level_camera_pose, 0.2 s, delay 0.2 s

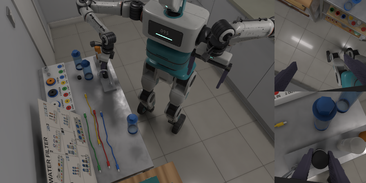R -215 1010 907, -25 97 5, 16 0 99, 38. L 296 734 600, 0 100 0, -84 0 55, 128. Base. Camera 1962, 0 81 58, 100 0 0
R446752477475597505516500599038 L574683400500600500416500555128 B500500500

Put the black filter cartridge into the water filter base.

R446747476475597504516500599000
